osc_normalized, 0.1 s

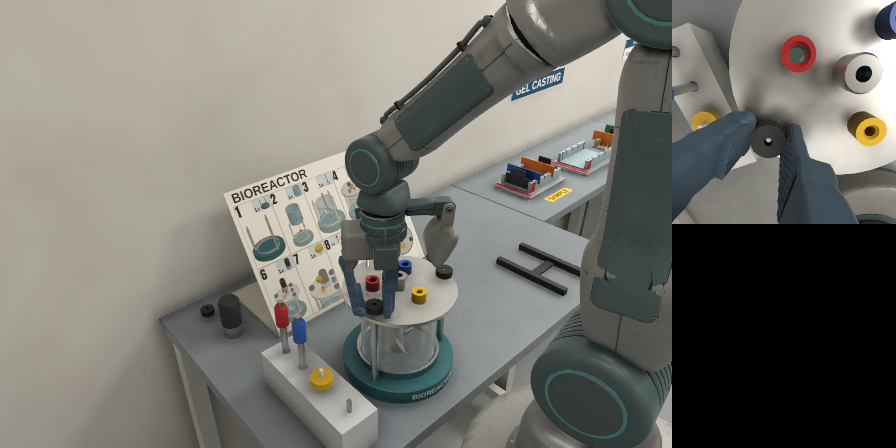R 345 33 185, 0 -1 -100, -64 -77 1, 26. Base. Camera -100 491 698, 67 -56 -49, -66 -75 -4

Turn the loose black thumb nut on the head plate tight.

[-0.007, 0.018, 0.000, -0.001, -0.001, -0.352, 1.00, 0.000, 0.000, 0.000]
